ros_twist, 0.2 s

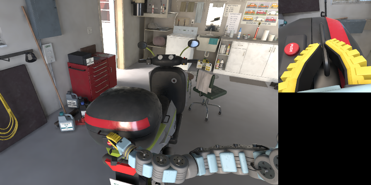R 778 17 1082, 96 -29 -2, 9 23 97, 3. Base. Camera 392 513 1659, 37 -80 -47, -90 -43 2

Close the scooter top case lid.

twist: {linear: {x: 0.000, y: 0.000, z: 0.000}, angular: {x: -0.01, y: -0.01, z: 0.02}}
gripper: {position: 0.025}
cmd_vel: {linear: {x: 0.000, y: 0.000}, angular: {z: 0.00}}
